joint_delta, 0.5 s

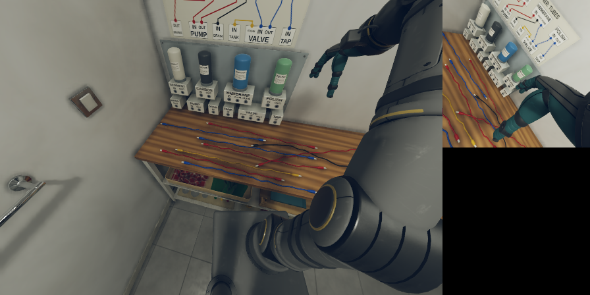R joints 22 -10 -5 74 15 82 -25, 386 -110 1333, 0 0 -100, 100 0 0, 81, tips 13 -10 103, 20 89 104, 5 90 105. Torso joints 570. Base. Head 0 52. Camera 13 156 1536, 62 0 -79, 0 -100 0

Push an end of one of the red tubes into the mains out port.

R500499501500499500501500t500500500i500500500m500500500 B527582471
